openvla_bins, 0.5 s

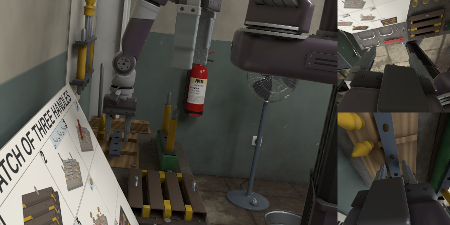R -156 72 1166, -13 96 24, 99 11 11, 44. L 34 -82 589, -14 96 23, 29 -18 94, 94. Camera 386, 13 -97 -23

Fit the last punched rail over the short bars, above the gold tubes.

128 132 129 127 128 128 10 128 128 128 128 128 128 255
